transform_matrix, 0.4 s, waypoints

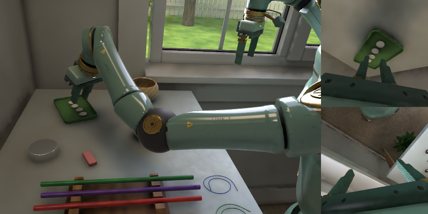R 450 -153 175, 0 0 -100, 0 100 0, 110. L 778 287 56, 43 -1 -90, 2 100 0, 29. Camera 177 749 437, 49 -73 -48, -80 -59 8
right matrix: -1.000 0.000 -0.002 0.450 0.000 1.000 -0.001 -0.153 0.002 -0.001 -1.000 0.175; gripper: 0.110
left matrix: -0.901 0.023 0.434 0.778 0.021 1.000 -0.010 0.287 -0.434 0.000 -0.901 0.056; gripper: 0.029

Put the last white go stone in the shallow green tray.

right matrix: -1.000 0.000 -0.001 0.449 0.000 1.000 -0.001 -0.153 0.001 -0.001 -1.000 0.175
left matrix: -0.901 0.022 0.434 0.768 0.020 1.000 -0.010 0.285 -0.434 0.000 -0.901 0.126; gripper: 0.103
